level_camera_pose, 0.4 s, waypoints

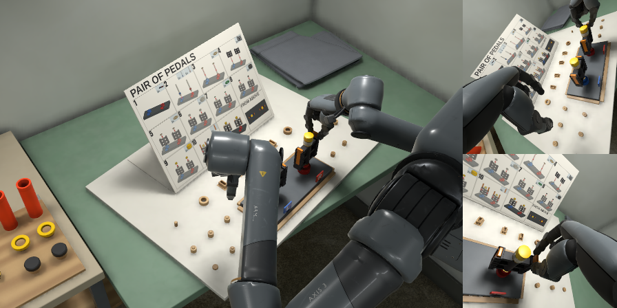R 224 895 983, -4 100 2, -51 -4 86, 5, tips 17 32 123, 25 61 125, 6 45 63, -14 42 56. L -1 829 746, 0 100 0, 10 0 -99, 31, tips 16 -14 123, 26 -79 125, 6 -43 75, -13 -40 67. Base. Camera 1045, 0 71 71, 100 0 0
R556724496496600502449496586005t500500500i500500500m500500500r500500500 L500707436500600500510500401031t500500500i500500500m500500500r500500500 B500500500

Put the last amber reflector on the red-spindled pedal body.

R557722495496600502449496586008t500498500i500502500m500500502r500500501 Lr500500499
